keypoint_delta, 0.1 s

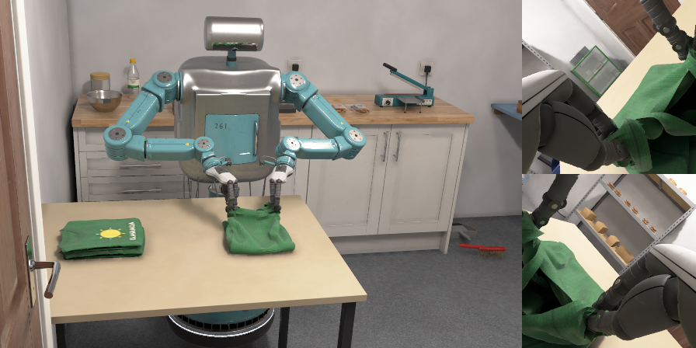R -55 770 1753, 20 92 -33, 49 -39 -78, 0, tips 17 37 126, 22 51 126, 4 47 124. L 80 771 1780, -6 92 -38, 15 38 91, 2, tips 14 -36 125, 17 -53 126, 4 -52 126. Base. Camera 856, 2 35 94, 100 -5 0

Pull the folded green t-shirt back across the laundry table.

R499506504t501527489i498483493m501495497 L499506503500498497501502505t503474490i502518492m500509495 B500500500
